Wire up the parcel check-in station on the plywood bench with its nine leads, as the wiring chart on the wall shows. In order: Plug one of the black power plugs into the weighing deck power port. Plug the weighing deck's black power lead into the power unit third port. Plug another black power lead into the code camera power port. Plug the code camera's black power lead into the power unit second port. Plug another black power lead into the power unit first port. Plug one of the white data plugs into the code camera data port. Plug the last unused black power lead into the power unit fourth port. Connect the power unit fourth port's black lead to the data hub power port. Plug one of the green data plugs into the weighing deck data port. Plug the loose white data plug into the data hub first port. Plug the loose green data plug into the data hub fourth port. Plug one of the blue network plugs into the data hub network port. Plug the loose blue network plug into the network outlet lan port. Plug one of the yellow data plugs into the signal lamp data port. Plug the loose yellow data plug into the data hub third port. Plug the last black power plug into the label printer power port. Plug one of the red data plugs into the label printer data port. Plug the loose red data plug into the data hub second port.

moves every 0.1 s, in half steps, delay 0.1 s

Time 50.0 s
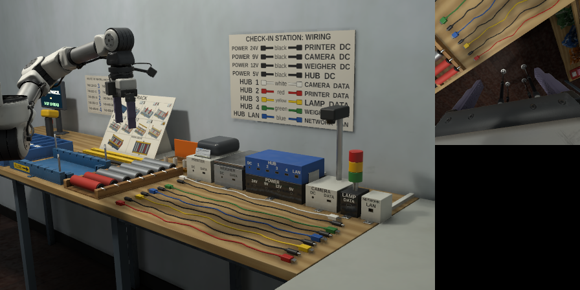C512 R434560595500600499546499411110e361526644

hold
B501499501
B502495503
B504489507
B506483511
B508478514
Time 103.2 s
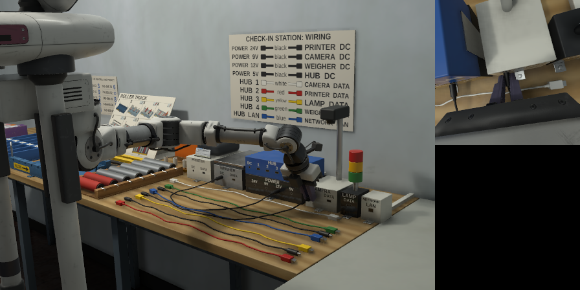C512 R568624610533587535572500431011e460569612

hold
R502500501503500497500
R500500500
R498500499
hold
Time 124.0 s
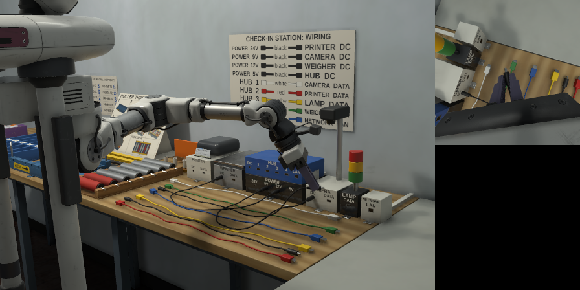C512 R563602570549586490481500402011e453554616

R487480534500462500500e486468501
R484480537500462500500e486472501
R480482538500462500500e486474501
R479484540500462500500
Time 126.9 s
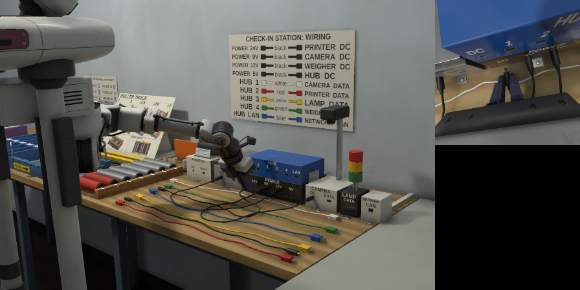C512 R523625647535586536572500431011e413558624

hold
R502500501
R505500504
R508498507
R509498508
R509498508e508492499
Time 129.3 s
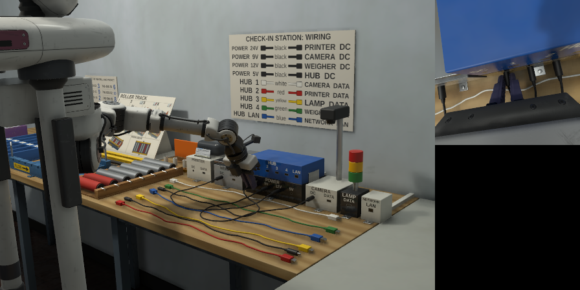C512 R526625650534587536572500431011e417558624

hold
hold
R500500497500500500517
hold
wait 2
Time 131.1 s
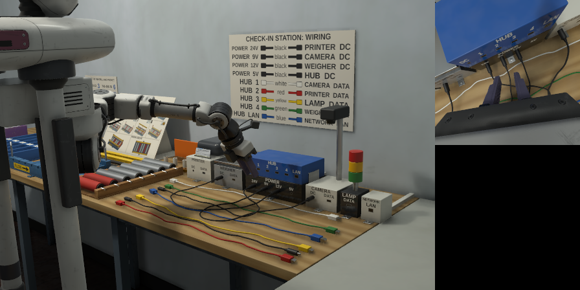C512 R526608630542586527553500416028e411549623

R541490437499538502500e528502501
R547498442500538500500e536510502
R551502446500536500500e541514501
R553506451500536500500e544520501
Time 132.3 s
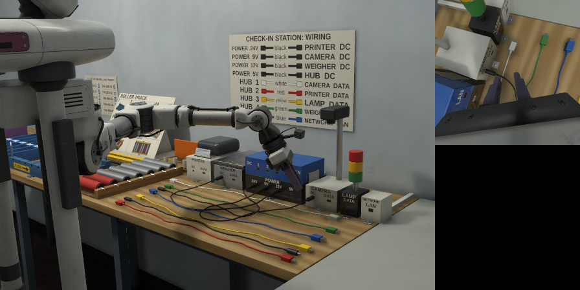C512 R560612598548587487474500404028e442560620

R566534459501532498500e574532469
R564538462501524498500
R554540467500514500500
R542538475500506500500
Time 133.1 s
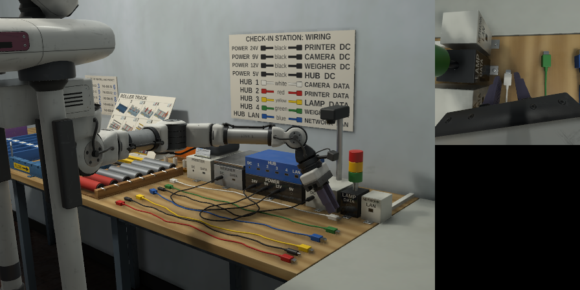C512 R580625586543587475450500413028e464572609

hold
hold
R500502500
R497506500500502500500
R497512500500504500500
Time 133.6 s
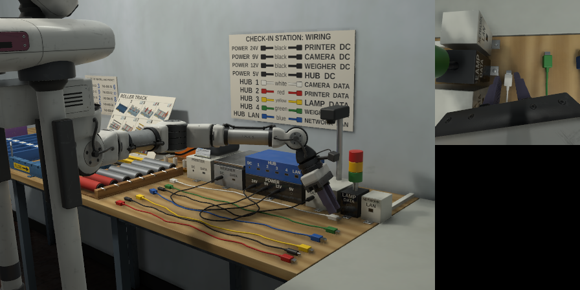C512 R581625586543587475450500413028e465572609

R497512503500506500500
R499512502500506500500
R498512499
R498512499e497500500
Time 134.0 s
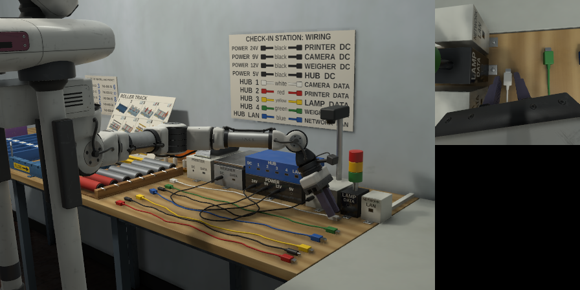C512 R580628586542587473447500415028e465573609

R500512500
R502510501
R500512500
R500512500
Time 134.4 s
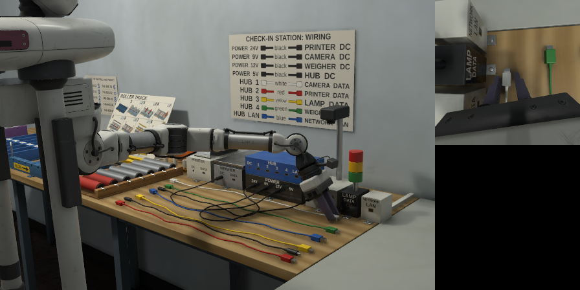C512 R580631586542587473447500415028e465574609

R500500500
hold
hold
hold
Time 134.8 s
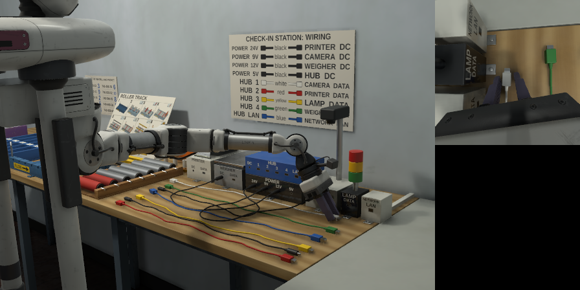C512 R580631586542587473447500415028e465575609

hold
hold
R500500500500500500472
hold
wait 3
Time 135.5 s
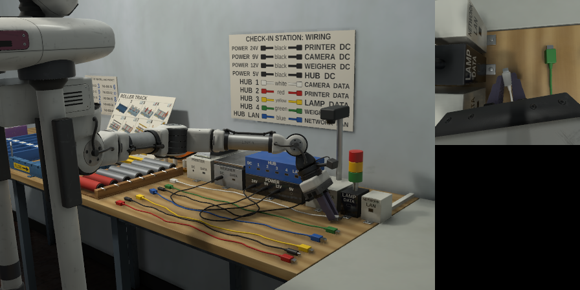C512 R580631586542587473447500415017e465574609

R496484502500498500500
R493460505500496500500
R490448505501486498500
R486458504500474500500
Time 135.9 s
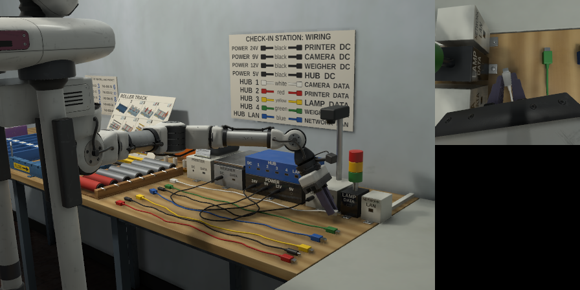C512 R579625586543587475449500414017e464573610

R485474503500466500500e479464516
R487486502498464499500e481464513
R489492501498464499500
R487494502500464500500
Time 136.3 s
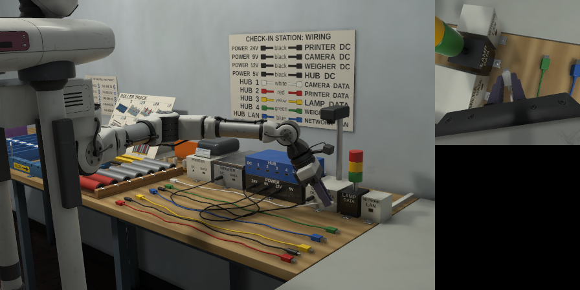C512 R576620587548586486472500404017e459566613

R487498502500462500500
R489500501500462500500
R489502501500464500500
R489502501500464500500e503476497
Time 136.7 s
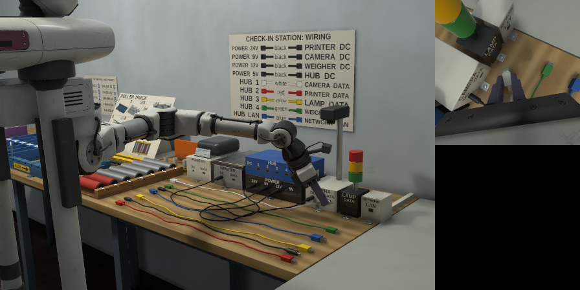C512 R574620587550586498495500400017e457561614

R489502501500462500500
R489502501500462500500
R490504502500464500500
R492504503500464500500
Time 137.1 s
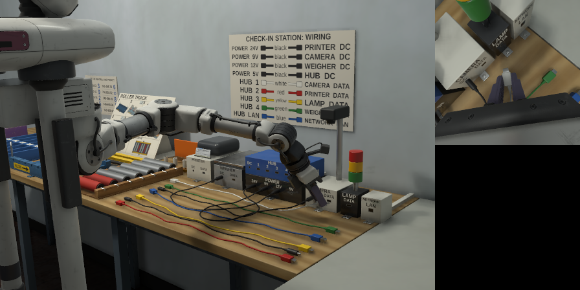C512 R572620588549586511522500403017e458557613

R490504505500462500500e516492490
R490504505500462500500e518490489
R493504508500462500500e523494485
R497506510500464500500e523498485
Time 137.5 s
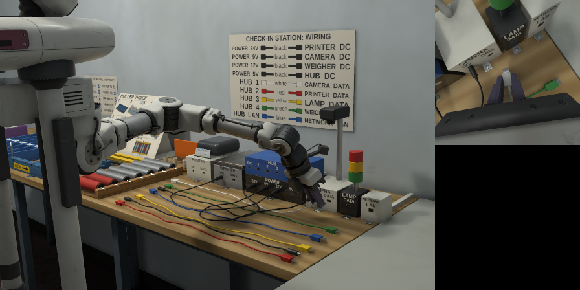C512 R569621589544586525551500414017e461556611

R504506517500466500500e524500484
R512508526500466500500
R521510531500476500500
R525508532500488500500
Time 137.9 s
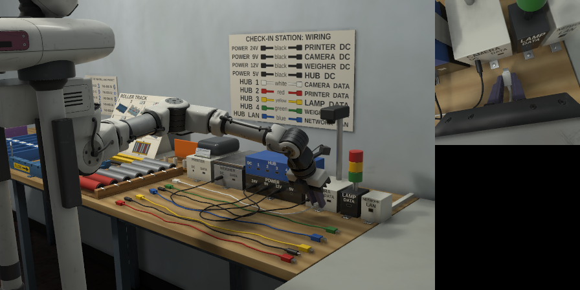C512 R571623593536587535571500429017e467556608

R520506523
R511502512
hold
hold
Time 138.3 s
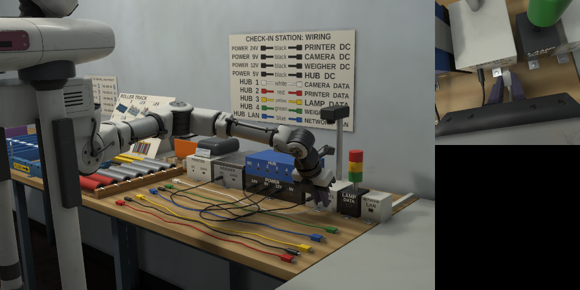C512 R574624597535587536572500431017e469559606

hold
R502500501
R505500504
R508500507
R509498508
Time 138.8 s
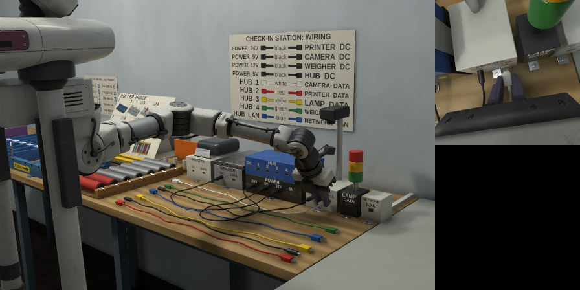C512 R575624598535587536572500431017e470559606

R509498508
R509500508
R508500509
R508500509
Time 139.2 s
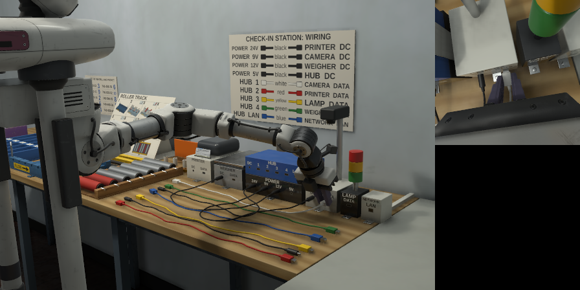C512 R577624599534587536572500431017e471559605

R511500512e503494497
R514500515
R515500516
R517500517
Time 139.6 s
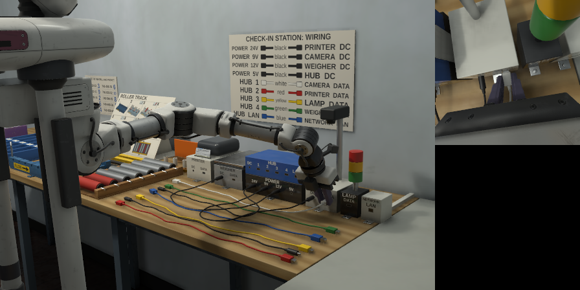C512 R578624600534587535572500431017e471559604

R515500516
R520500520
R502502501500500500500
R502502501503500497500
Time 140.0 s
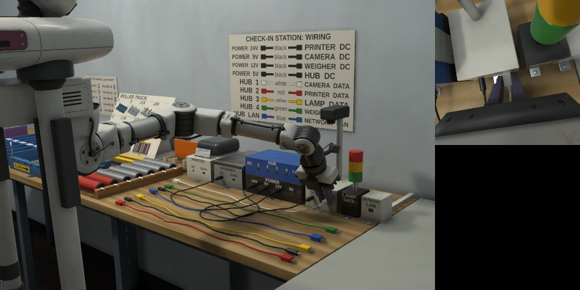C512 R578624600532588535573500431017e472559604

hold
hold
hold
hold
R502500501503502497500
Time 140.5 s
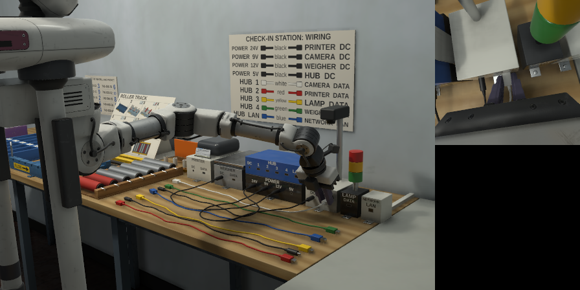C512 R578624600533587535573500431016e472559604

R498500499
hold
hold
R500500497500500500510
R500500497500500500505
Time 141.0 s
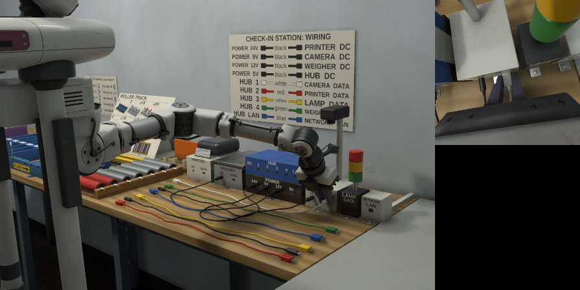C512 R578624600535586536572500431016e471559605

hold
hold
hold
R499500502
R497496500
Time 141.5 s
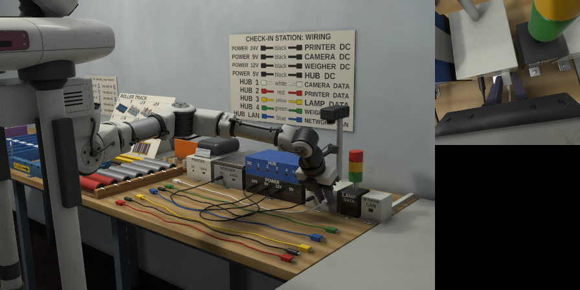C512 R578624600535586536572500431021e471559605

R489478491
R481460479500502500500e485470508
R470454464500510500500e474464515
R465460452500520500500e467472520
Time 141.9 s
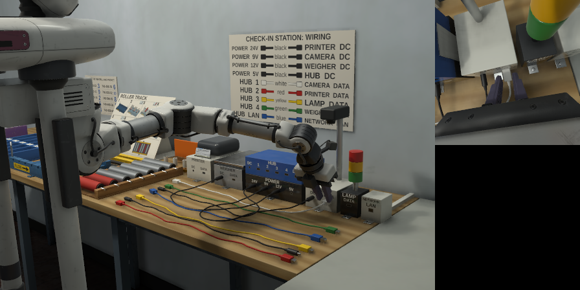C512 R576621599535586536572500431021e470556606

R465478449499530502500e462482523
R468492449499536502500e466492521
R469502450500538500500e466498521
R468504451500538500500e467500520
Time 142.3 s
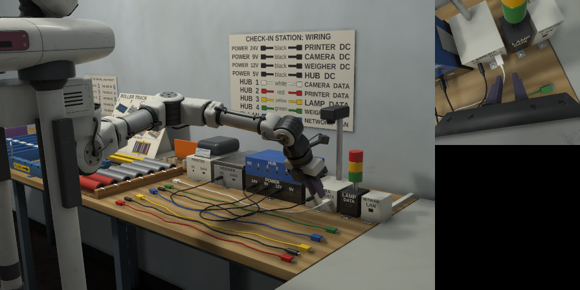C512 R568614588541586528557500417021e462552610

R468502451499538502500e469502518
R469502450499538502500e471498515
R469502450500538500500
R468502451500538500500
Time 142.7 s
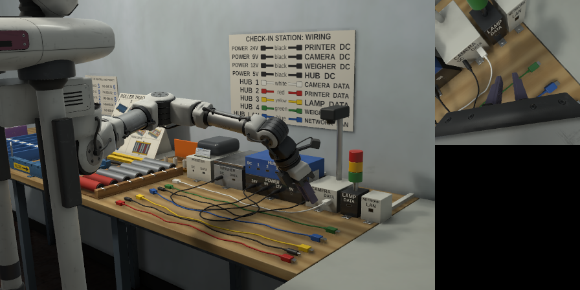C512 R562614577548586516531500405021e456552614

R469502450499538502500
R471504451499538502500
R469504450500538500500e478500510
R468502451500538500500
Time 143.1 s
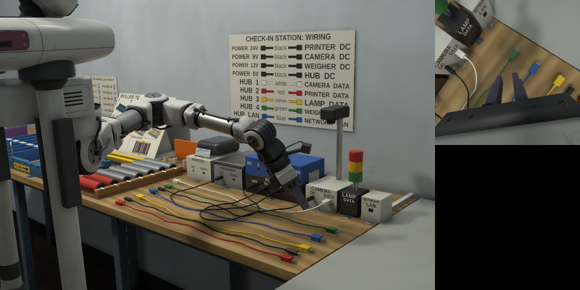C512 R556615568550587504508500400021e451553616

R466500450499536502500
R468502451499536502500
R468502451500538500500
R466502450500538500500e492506503
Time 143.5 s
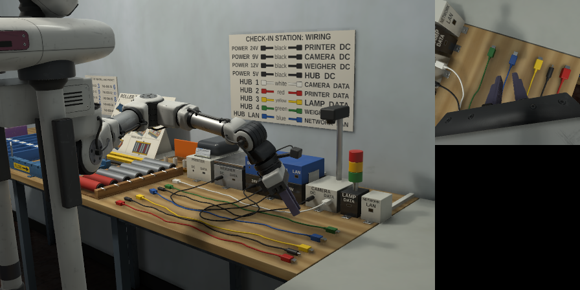C512 R548615557549587489477500403021e447554618

R468502451500538500500e496504502
R468504451499538502500e495504503
R470508448499538502500
R476512445500536500500
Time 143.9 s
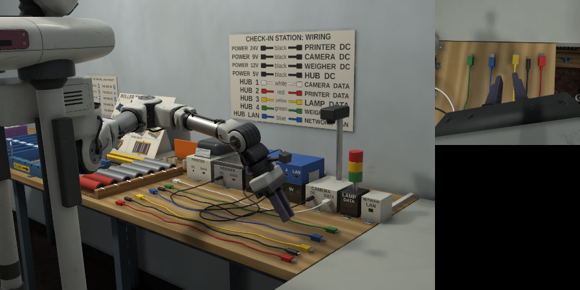C512 R541616546544586476451500413021e446555618

R491524443500530500500
R505538441500524500500
R518540455500514500500
R520534470e534516485
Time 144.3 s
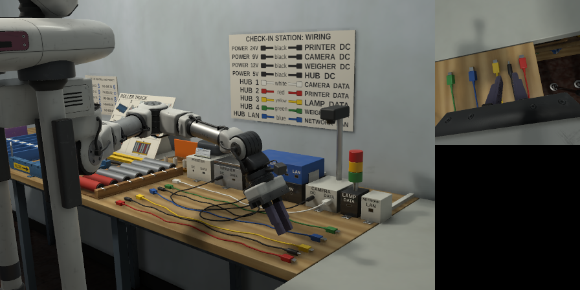C512 R539621534537587467433501426021e452560617

R515520486e522506490
R507508495e510500495
hold
R500502500
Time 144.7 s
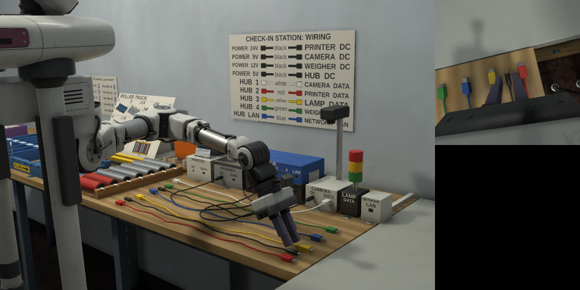C512 R542625530537587466431501428021e457562614

hold
hold
R500500500
R500506500500502500500
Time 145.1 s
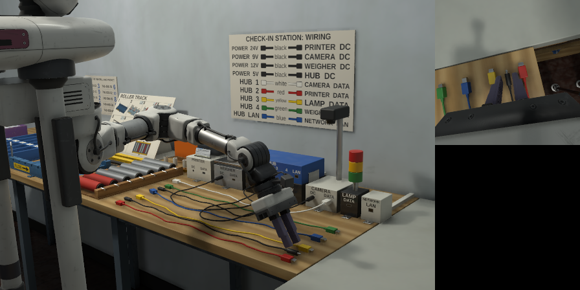C512 R542625530537587466431501428021e457562614

R500510500
R500512500499502502500
R500512500499504502500
R500512500
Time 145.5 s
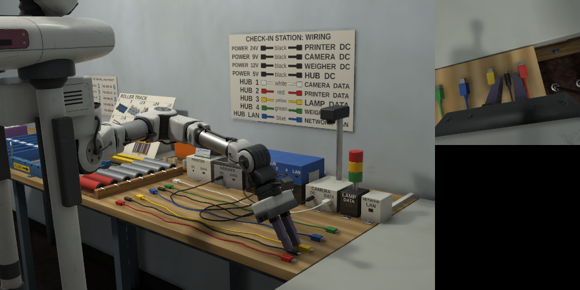C512 R542627530536587465430500429021e457563614

R500512500
R500512500
R500512500
R500512500
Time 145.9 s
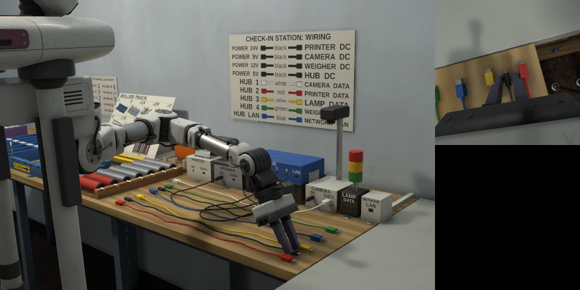C512 R542630530535587464429500429021e457565614

R500510500
R500500500
hold
hold
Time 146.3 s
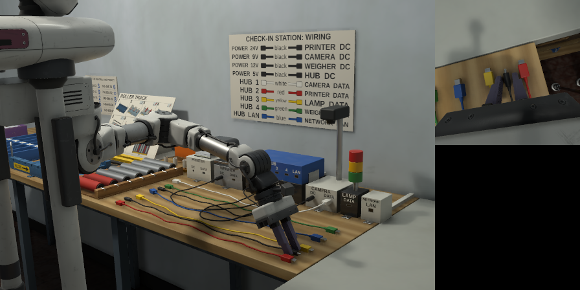C512 R542631530535587464429500429022e457566614

hold
hold
hold
R500500500500500500478
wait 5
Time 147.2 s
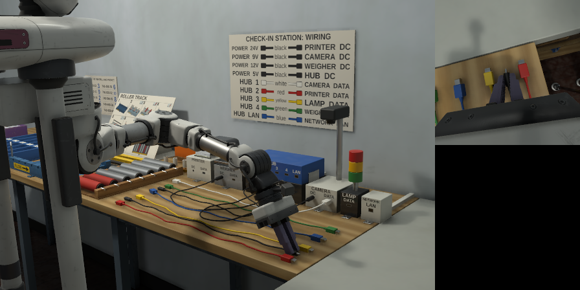C512 R542631530535587464429500429011e457566614

hold
R501480498
R500452500
R502430507501494498500
R504418517501486498500e489452504
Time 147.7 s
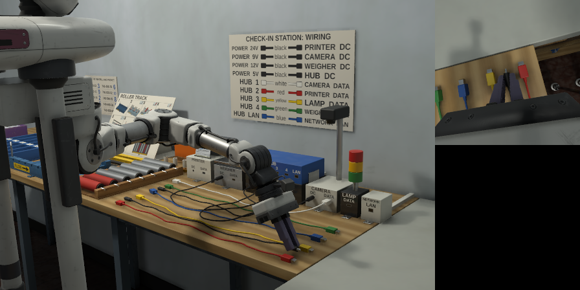C512 R542626530535587464429500429011e457564614

R508426531500476500500e481448507
R510444543500468500500e479454506
R512462550500462500500e480466504
R512470550500460500500e479468506
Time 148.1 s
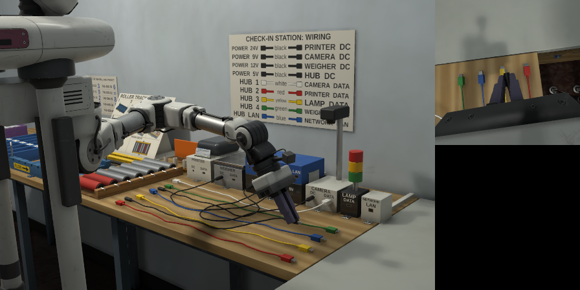C512 R543611536541587471441500419011e453554615

R511476549500460500500
R512476550500460500500
R512478550500460500500
R511478552501462498500
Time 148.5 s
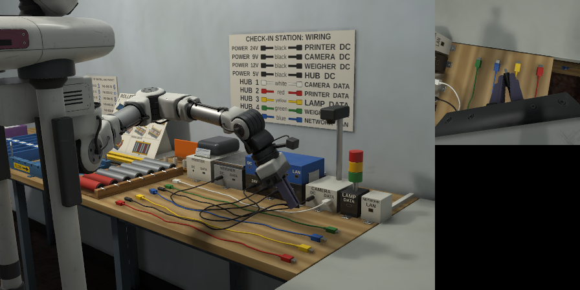C512 R545606545547587482464500407011e450548616

R511478552501462498500e491472498
R511478552500460500500e493468496
R508478552500460500500
R507480553500460500500
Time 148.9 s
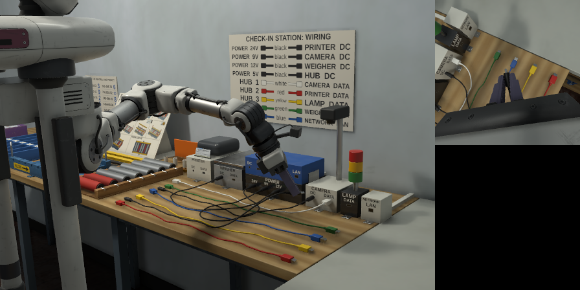C512 R548601557550586498496500400011e448543616

R504484556500462500500
R500488558500462500500
R498492561500460500500e491482498
R494496566501460498500e491482498
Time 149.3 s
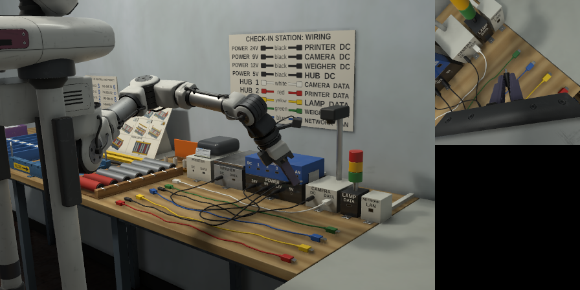C512 R549597569549587512524500403011e447540615

R488504569501462498500e486488501
R482512574500462500500e482496506
R478522581500460500500e481504507
R474532589500460500500e478510510
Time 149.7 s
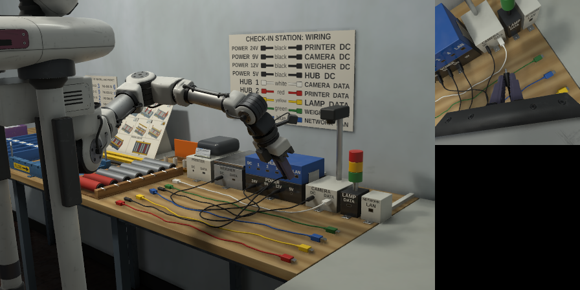C512 R547598582545586524548500412011e444537616

R474550589502466501500e478520513
R481566584500474500500e483532514
R492580574500486500500e487544515
R502584565500494500500e494548513
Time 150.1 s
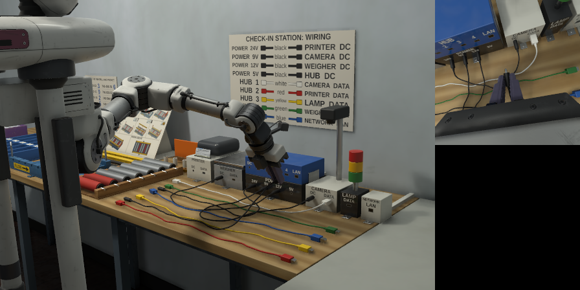C512 R542608602536586535570500429011e440541618

R516572558e503544508
R527550555e514536502
R533528547e521522497
R533514539
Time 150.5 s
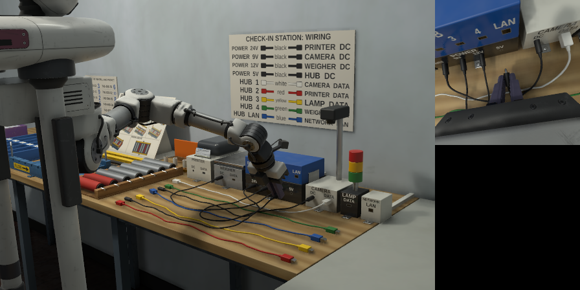C512 R544622614535586536573500431011e440551620

R523506525
R512502510
hold
hold
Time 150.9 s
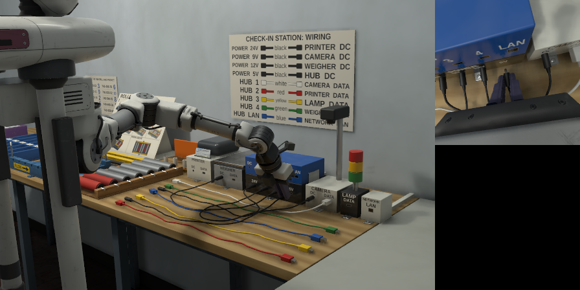C512 R550625621535586536572500431011e443553619

hold
hold
R503498503
R506498505
R508500507
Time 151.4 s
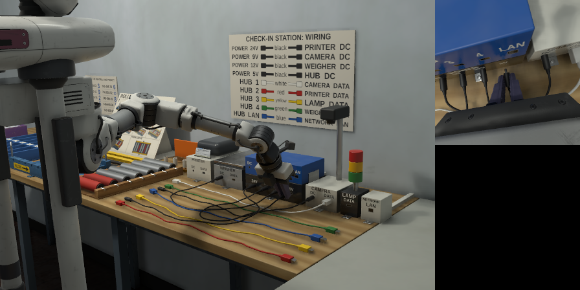C512 R551625621535586536572500431011e443553619

R509500508
R509500508
R508500509
R508500509
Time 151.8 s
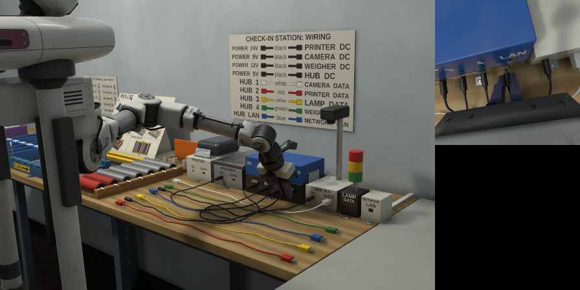C512 R552625623535586536572500431011e445554619

R509500511
R511500512
R512500513
R515500516
